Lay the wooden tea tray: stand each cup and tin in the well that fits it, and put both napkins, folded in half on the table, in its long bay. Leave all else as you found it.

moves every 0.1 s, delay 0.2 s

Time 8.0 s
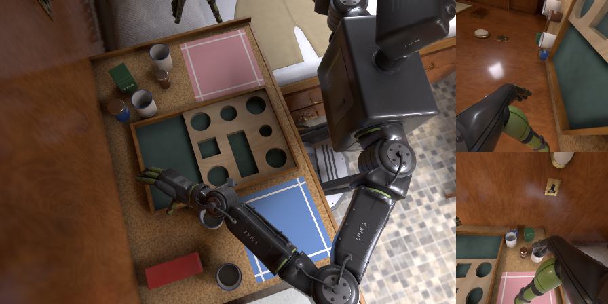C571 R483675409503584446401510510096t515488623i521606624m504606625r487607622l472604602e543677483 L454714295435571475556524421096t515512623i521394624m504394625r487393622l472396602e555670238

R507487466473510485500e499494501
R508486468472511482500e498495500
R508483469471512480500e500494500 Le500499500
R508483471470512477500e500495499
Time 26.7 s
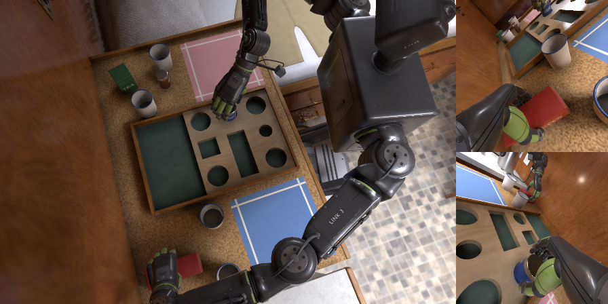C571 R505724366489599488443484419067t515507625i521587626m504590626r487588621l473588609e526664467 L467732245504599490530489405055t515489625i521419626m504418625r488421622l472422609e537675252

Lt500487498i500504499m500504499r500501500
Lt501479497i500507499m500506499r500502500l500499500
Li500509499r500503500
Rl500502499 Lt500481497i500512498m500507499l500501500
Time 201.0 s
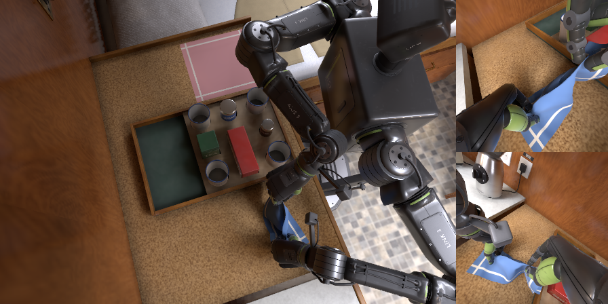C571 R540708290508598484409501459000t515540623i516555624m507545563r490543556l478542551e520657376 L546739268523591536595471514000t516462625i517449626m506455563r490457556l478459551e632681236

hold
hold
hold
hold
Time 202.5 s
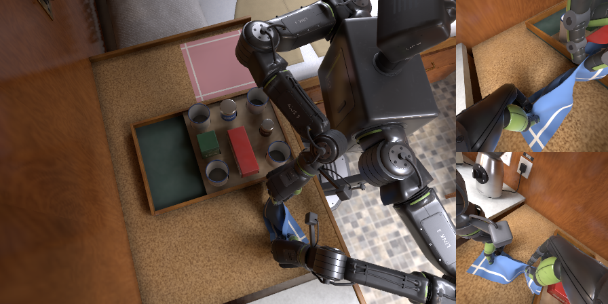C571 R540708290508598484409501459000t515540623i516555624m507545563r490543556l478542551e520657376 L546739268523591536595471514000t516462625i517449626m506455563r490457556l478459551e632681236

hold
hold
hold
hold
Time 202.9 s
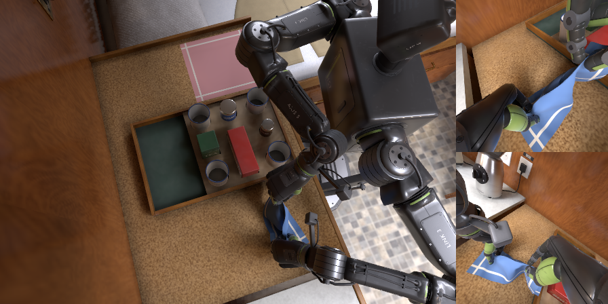C571 R540708290508598484409501459000t515540623i516555624m507545563r490543556l478542551e520657376 L546739268523591536595471514000t516462625i517449626m506455563r490457556l478459551e632681236

hold
hold
hold
hold
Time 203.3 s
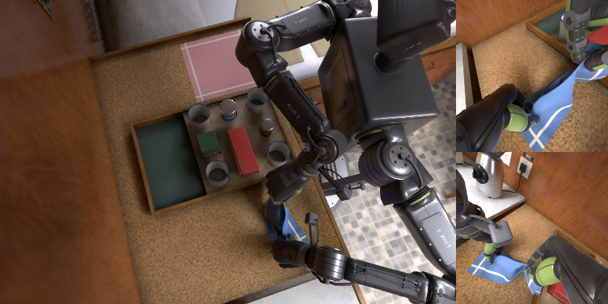C571 R540708290508598484409501459000t515540623i516555624m507545563r490543556l478542551e520657376 L546739268523591536595471514000t516462625i517449626m506455563r490457556l478459551e632681236

hold
hold
hold
hold
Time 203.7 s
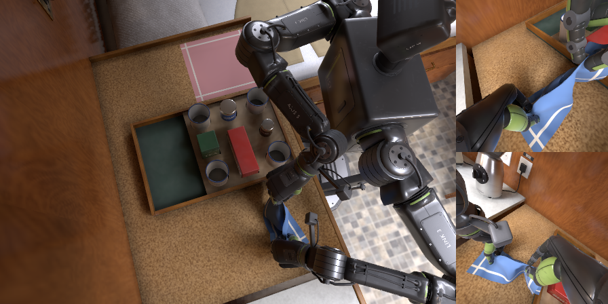C571 R540708290508598484409501459000t515540623i516555624m507545563r490543556l478542551e520657376 L546739268523591536595471514000t516462625i517449626m506455563r490457556l478459551e632681236

hold
hold
hold
hold
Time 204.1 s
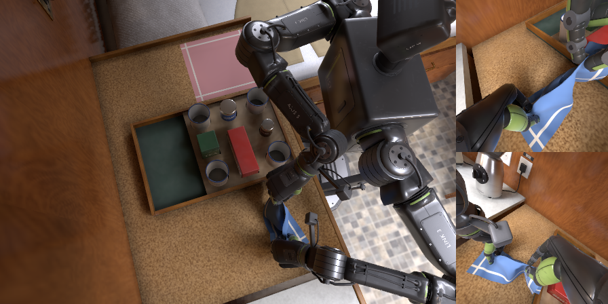C571 R540708290508598484409501459000t515540623i516555624m507545563r490543556l478542551e520657376 L546739268523591536595471514000t516462625i517449626m506455563r490457556l478459551e632681236

hold
R500500502 L500497499500500502500e506504503
R499501502500501500500 L501494498499499503500e509505505
R499502503 L502490497499498505500e514504508
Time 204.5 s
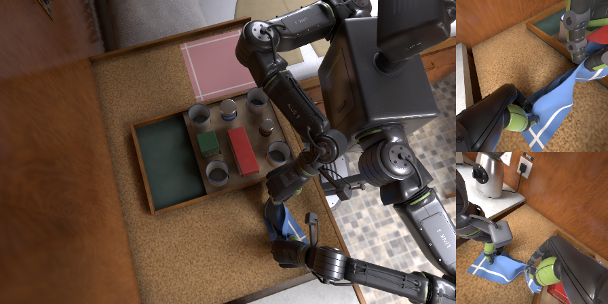C571 R540708290508598484409501459000t515540623i516555624m507545563r490543556l478542551e520657376 L546739267522591536595472514000t516462625i517449626m506455563r490457556l478459551e632681237

R499504504500501500500 L502486495498498507500e518505511
R499505505500502500500 L503483493498498509500e521508515
R499506505 L503482492498497510500
R499507505500502500500 L503481491498496510500
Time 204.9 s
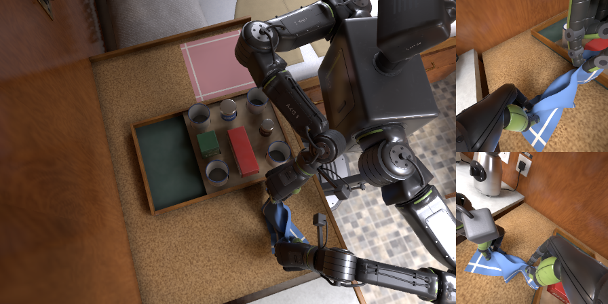C571 R539710291508598484408501461000t515540623i516555624m507545563r490543556l478542551e520658376 L547734265512593534597482517000t516462625i517449626m506455563r490457556l478459551e640684241

R499506504 L503481492497497510500
R499505504500501500500 L503483493497497508500
R499504504500501500500 L502486495498498507500
L501492498
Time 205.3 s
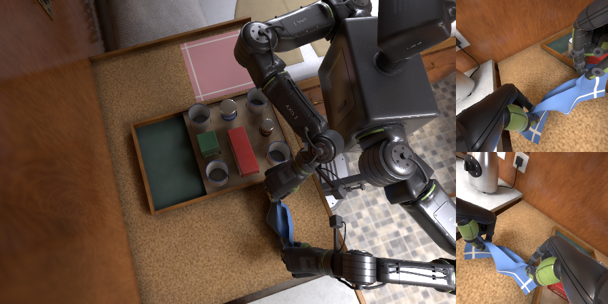C571 R539713293507598484407501463000t515540623i516555624m507545563r490543556l478542551e519659376 L547726261496595530597497523000t516462625i517448626m506455563r490457556l478459551e648686249

hold
hold
hold
hold
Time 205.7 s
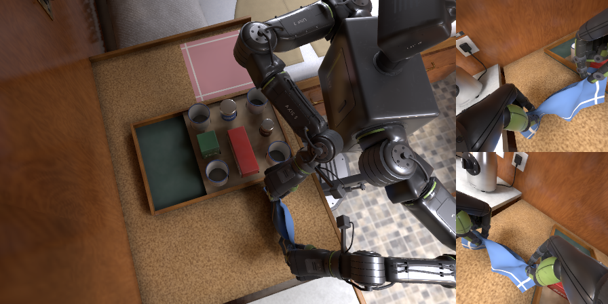C571 R538714293507598484407501463000t515540623i516555624m507545563r490543556l478542551e519659377 L548725260493595529597500523000t516462625i517448626m506455563r490457556l478459551e650687251

hold
hold
hold
hold
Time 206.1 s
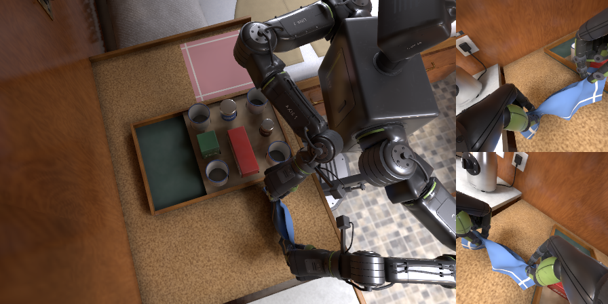C571 R539714293507598484407501463000t515540623i516555624m507545563r490543556l478542551e519659377 L548725260493595530597500523000t516462625i517448626m506455563r490457556l478459551e650687250

hold
hold
hold
hold
hold
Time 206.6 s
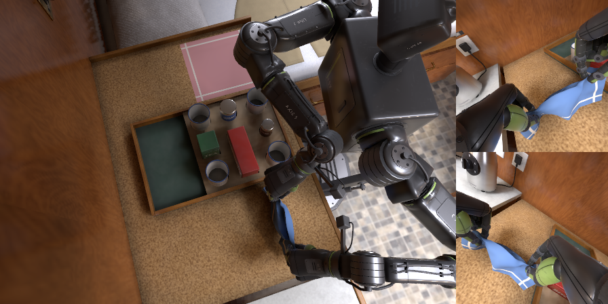C571 R539714293507598484407501463000t515540623i516555624m507545563r490543556l478542551e519659376 L548725260493595530597500523000t516462625i517448626m506455563r490457556l478459551e650687250

hold
hold
hold
hold
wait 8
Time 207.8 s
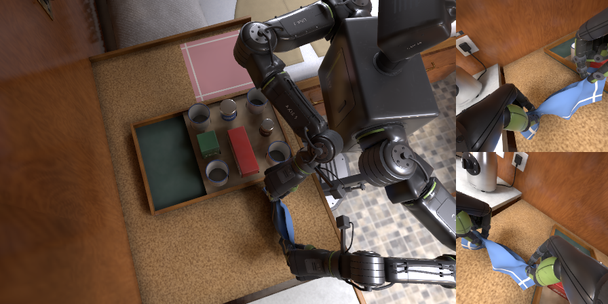C571 R539714293507598484407501463000t515540623i516555624m507545563r490543556l478542551e519659377 L548725260493595530597500523000t516462625i517448626m506455563r490457556l478459551e650687250

hold
hold
hold
hold
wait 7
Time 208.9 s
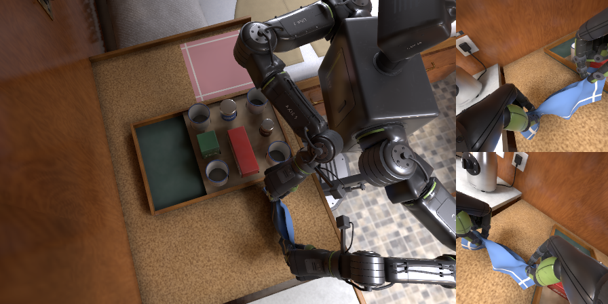C571 R539714293507598484407501463000t515540623i516555624m507545563r490543556l478542551e519659377 L548725260493595530597500523000t516462625i517448626m506455563r490457556l478459551e650687250

hold
hold
hold
hold
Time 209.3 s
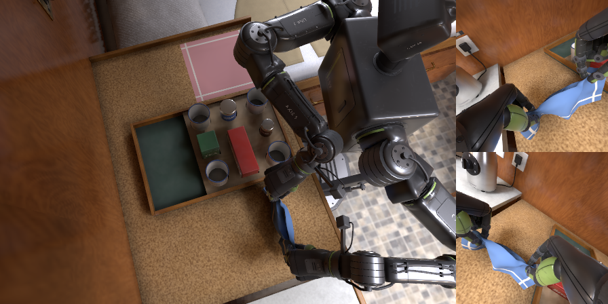C571 R539714293507598484407501463000t515540623i516555624m507545563r490543556l478542551e519659377 L548725260493595530597500523000t516462625i517448626m506455563r490457556l478459551e650687250

hold
hold
hold
hold
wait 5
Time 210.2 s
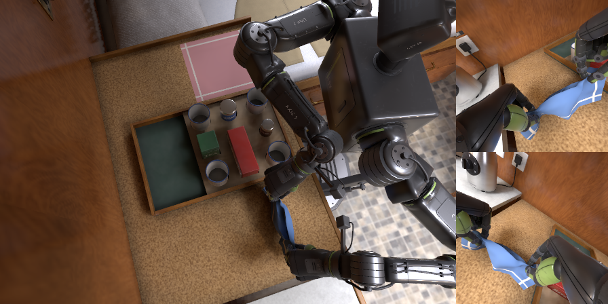C571 R539714293507598484407501463000t515540623i516555624m507545563r490543556l478542551e519659377 L548725260493595530597500523000t516462625i517448626m506455563r490457556l478459551e650687250

hold
hold
hold
hold
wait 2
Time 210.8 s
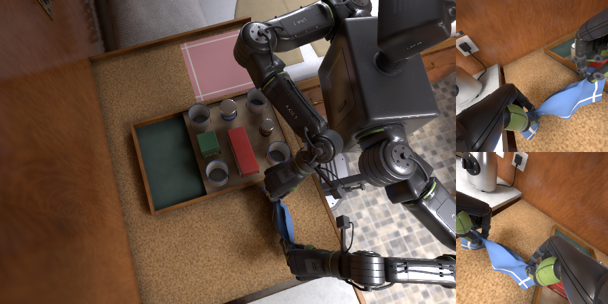C571 R539714293507598484407501463000t515540623i516555624m507545563r490543556l478542551e519659376 L548725260493595530597500523000t516462625i517448626m506455563r490457556l478459551e650687250

hold
hold
hold
hold
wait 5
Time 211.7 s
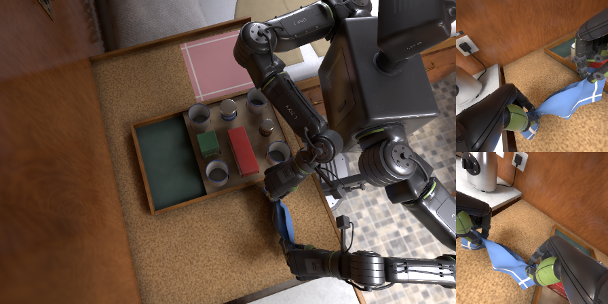C571 R539714293507598484407501463000t515540623i516555624m507545563r490543556l478542551e519659376 L548725260493595530597500523000t516462625i517448626m506455563r490457556l478459551e650687250

hold
hold
hold
hold
